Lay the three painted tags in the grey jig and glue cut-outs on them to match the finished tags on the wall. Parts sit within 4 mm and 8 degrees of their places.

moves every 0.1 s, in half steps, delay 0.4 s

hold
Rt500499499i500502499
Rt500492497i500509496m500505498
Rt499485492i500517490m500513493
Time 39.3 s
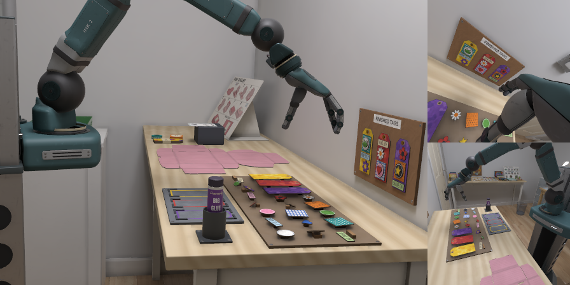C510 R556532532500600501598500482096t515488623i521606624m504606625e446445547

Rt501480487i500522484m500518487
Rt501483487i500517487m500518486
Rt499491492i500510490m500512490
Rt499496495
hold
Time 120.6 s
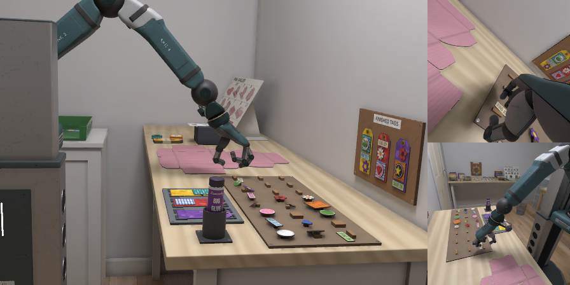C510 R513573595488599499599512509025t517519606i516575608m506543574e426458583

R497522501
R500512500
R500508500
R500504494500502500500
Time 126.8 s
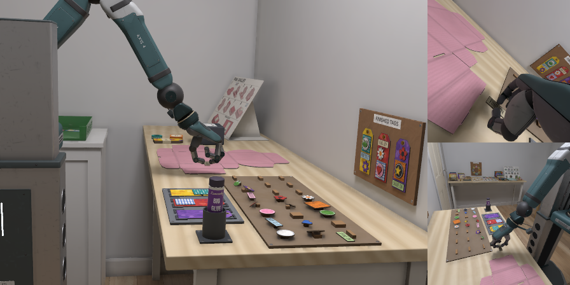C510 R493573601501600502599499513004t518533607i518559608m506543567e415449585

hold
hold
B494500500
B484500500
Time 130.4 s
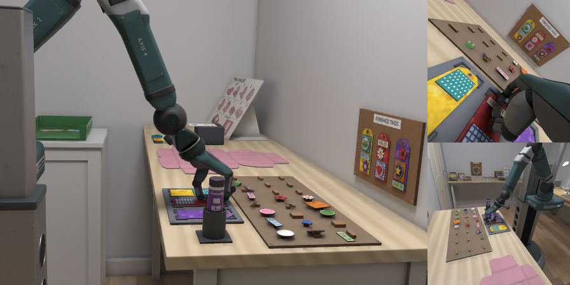C510 R501581529499600502598500519004t518533606i518559608m506544566e431451510

Rm500500505
Ri500502500m500500505
Rm500501504
hold
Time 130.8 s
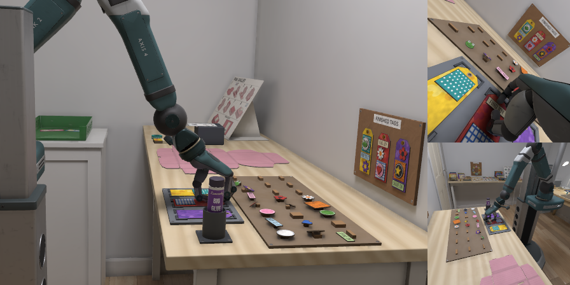C510 R501581529499600502598500519010t517528607i518563608m506543567e432451510

hold
R500492500m500500501
R498482499t499494500i499506500
R497464501t499491500i499509499
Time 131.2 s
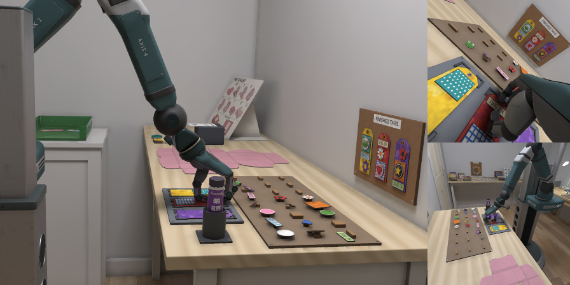C510 R501581529499600502598500519012t518527606i517566608m506543573e431451510

R496444500t499492500
R490422503500498500500
R483406504498496499500
R476402506498496499500
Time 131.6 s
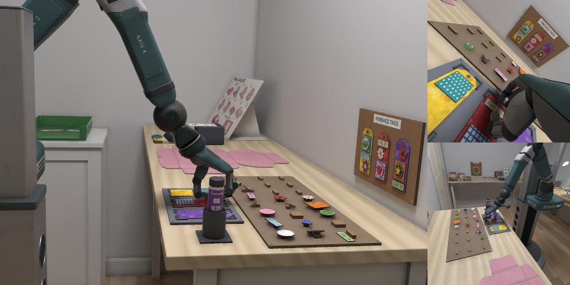C510 R501578529500600502598500519017t517524606i517569608m506544574e430450510

R472412506499496502500
R467444509497494501500
R464476510498492499500
R476492506
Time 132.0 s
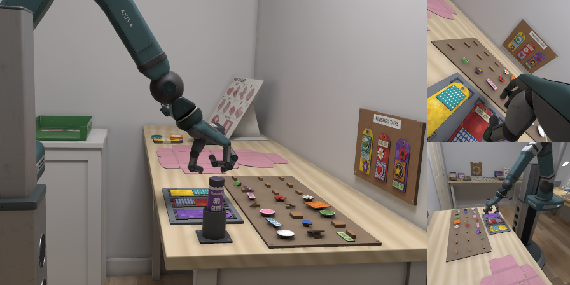C510 R498560530500600501598499521026t516518606i517575607m506544574e417442507

hold
R499500502
hold
hold
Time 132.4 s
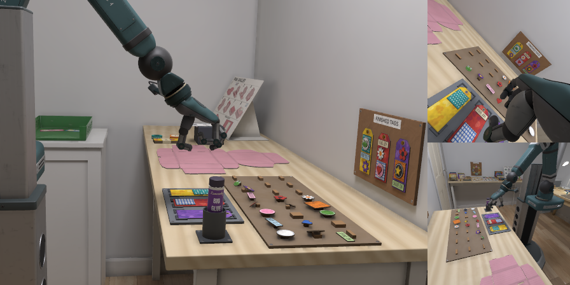C510 R491550531501600500597499525026t516518606i516575607m506544574e403436505

hold
B497500500
B487500500
R501500498 B474500500
B461500500
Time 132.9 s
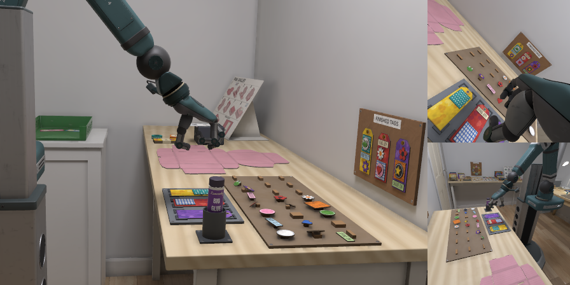C510 R490550532500600500597500525026t516518606i516575607m506544574e402436504

B450500501
B443500501
B440500501
B439500501
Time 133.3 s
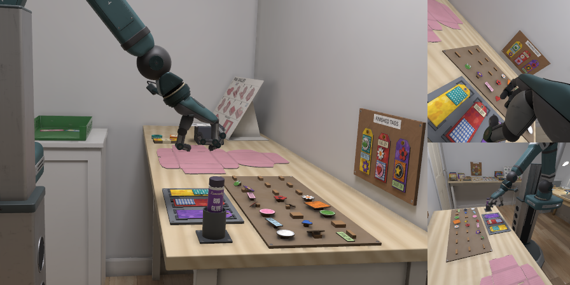C510 R491550527500600500597500525026t516518606i517575607m506544574e403436499

B441500501
B448500500
B458500500
B470500500
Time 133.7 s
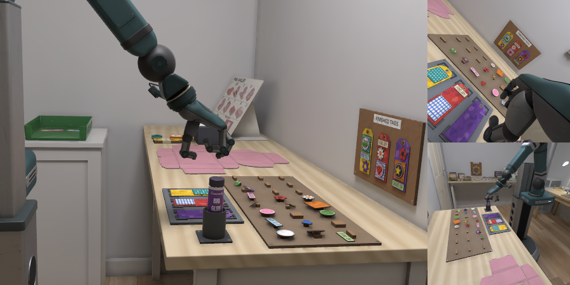C510 R496550503500600500597500525026t516518606i517575607m506544574e407436476

B483500500
hold
hold
hold
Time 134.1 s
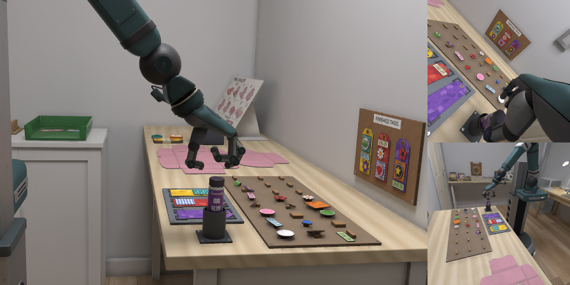C510 R500550480500600500597500526026t516518606i517575607m506544574e411436453

hold
hold
hold
R503514499
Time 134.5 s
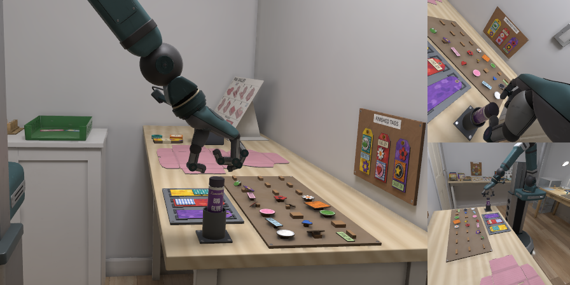C510 R500550477500600500597500526026t516518606i517575607m506544574e412436449

R505528498
R503530499
R500522500
R500514500
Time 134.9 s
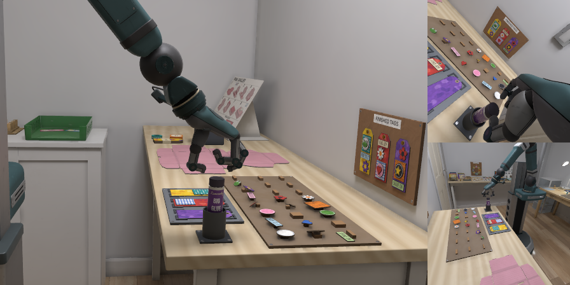C510 R500550477500600500597500526026t516518606i517575607m506544574e412436449

R500510500
hold
hold
Rt500506500i500495501
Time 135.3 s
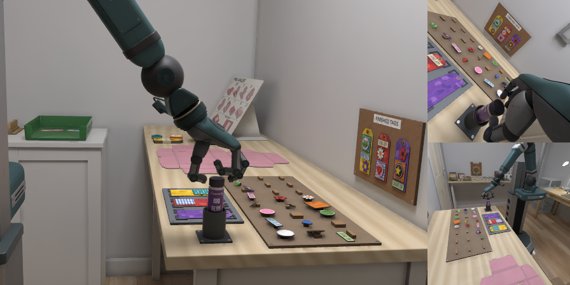C510 R501555476500600500597500525026t516518606i517575607m506544574e417437450

Ri500499500
Rt500503499i500497499m500500499
Rt501507500i501495500m500500501
Ri500496500m500500501
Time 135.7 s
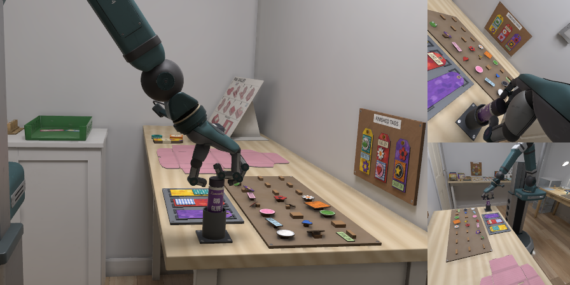C510 R501557476500600500597500525026t516518606i517575607m506544574e418438450

Rt500502501i500496501
Rt500496500i500499500
Rt500499499i501496499m500500498
Rt500504498i501494498m500500497
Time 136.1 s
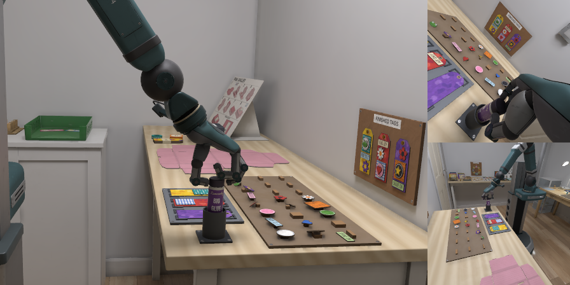C510 R501557476500600500597500525018t517524606i517571607m506544574e418438450

Rt500508497i501491497m500500497
Ri501493497m500500497
Rt501508497i501492497m500500497
Rm500500497
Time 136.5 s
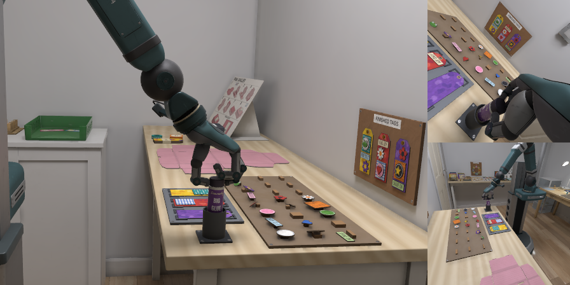C510 R501557476500600500597500525016t517525606i517568607m506544574e418438450

Rt501508497m500500497
Rm500500497
R500496500
R500480500m500500497
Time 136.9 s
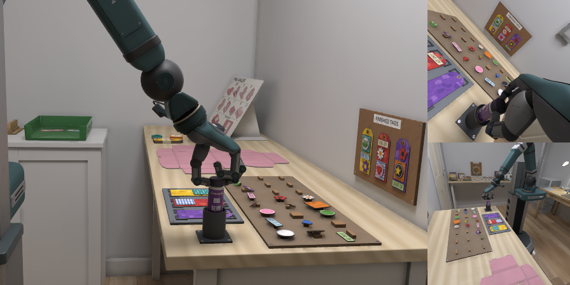C510 R501557476500600500597500525013t517526606i517566607m506544570e418438450

R500460500
R500436500
R498424506i502491496m500501498
R492442527500494500500
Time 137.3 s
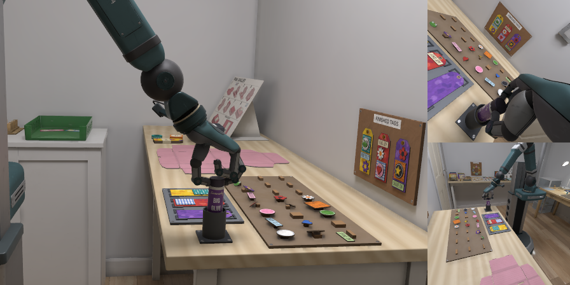C510 R501556476500600500597500525013t518527606i517566607m506544567e418438450

R485472552500486500500
R479502578500480500500
R474524593500476500500
R472544592500478500500
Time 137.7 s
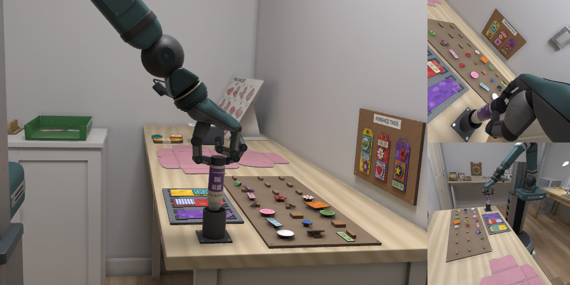C510 R501544477500600500597499526013t518527606i517566607m506544564e408435448

R475552584502480501500
R479546567502484501500
R484534549502490501500
R489518528502494501500
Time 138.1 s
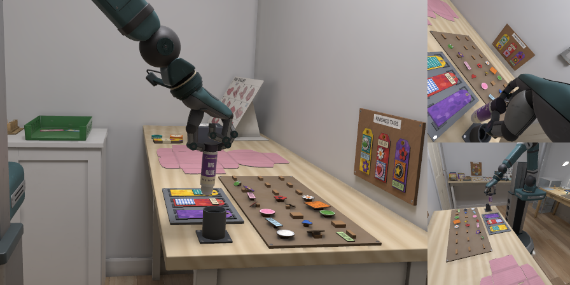C510 R497543491501600500592500539013t518527606i518566608m506545563e408435451

R496506511500498500500
hold
hold
hold
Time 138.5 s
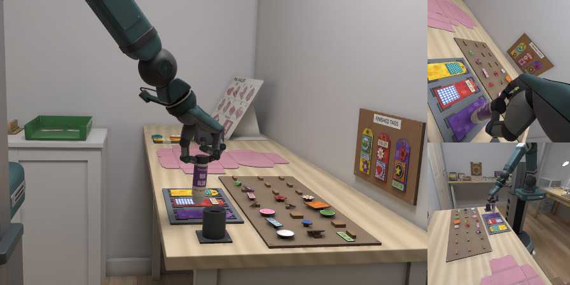C510 R493552505500600500587500549013t518527606i518566608m506545563e415437457

hold
R505512498
R508524495500502500500
R508524497
R503516499
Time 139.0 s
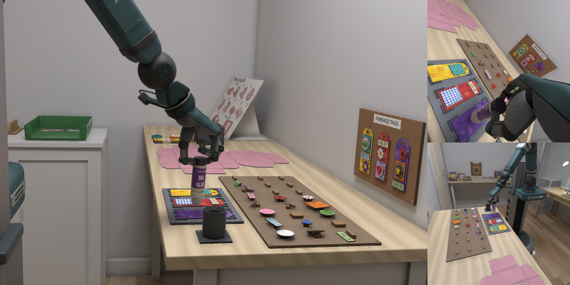C510 R492553507500600500587500550013t518527606i518566608m506545563e415438458

R500498500
R499484502
R502478511500498500500
R502480529500494500500
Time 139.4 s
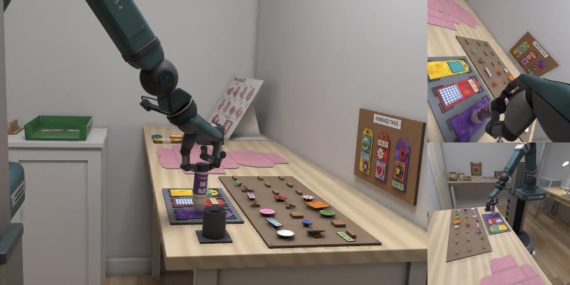C510 R493557506500600500587500549013t518527606i518566608m506545563e418439459

R504490553500490500500
R505496572500488500500
R505500583500486500500
R504502581500486500500
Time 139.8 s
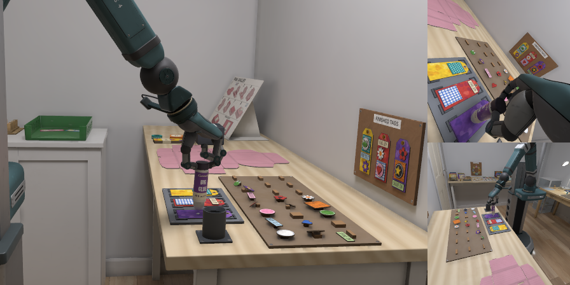C510 R494555507500600500587500550013t518527606i518566608m506545563e417439459

R503510561500490500500
R501518537
R500520517503498499500
R498516506
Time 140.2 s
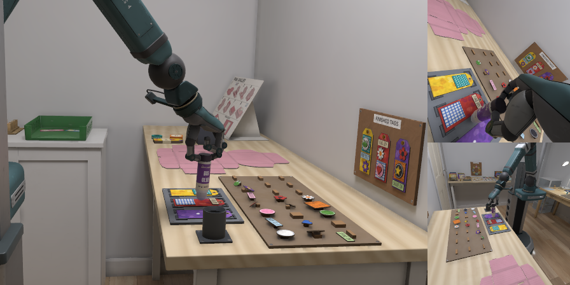C510 R495554521500600500582500557013t518527606i518566608m506545563e420441464

R497500501
R498484499
R491478496
R481480493500498500500
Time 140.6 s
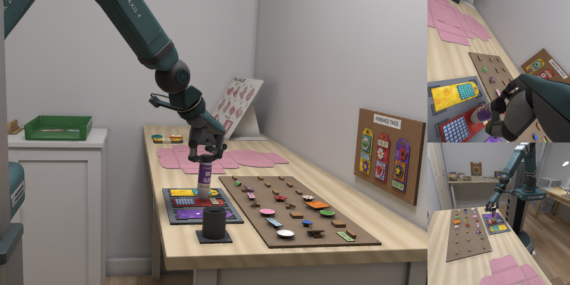C510 R496557530500600500579500561013t518527606i518566608m506545563e424444469

R466488489
R456496486499496502500
R462508488
R475516493500498500500
